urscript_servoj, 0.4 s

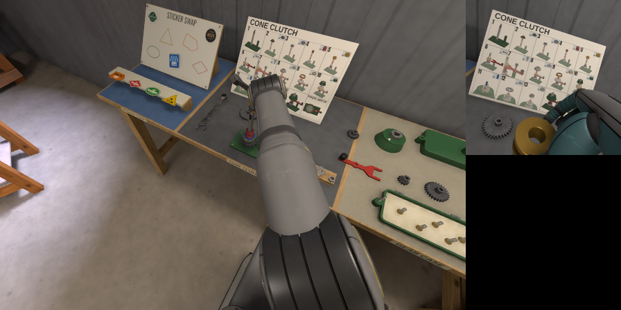R joints -106 28 -71 98 10 31 65, 445 366 1026, 13 44 -89, 96 -26 1, 25, tips 13 13 105, 13 62 106, 6 38 53. Torso joints 500. Base. Camera 0 195 1459, 48 28 -83, 50 -87 0
servoj([-1.8445, 0.4966, -1.2400, 1.7142, 0.1803, 0.5356, 1.1295])
rq_move(177)
set_thumb([0.013, 0.013, 0.105])
set_index([0.013, 0.062, 0.106])
set_middle([0.006, 0.038, 0.053])
set_torso([0.500])
set_base([0.000, 0.000, 0.0000])

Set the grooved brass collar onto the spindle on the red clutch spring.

servoj([-1.8222, 0.5440, -1.1826, 1.7669, 0.2176, 0.4312, 1.1523])
rq_move(224)
set_thumb([0.014, 0.026, 0.103])
set_index([0.014, 0.048, 0.103])
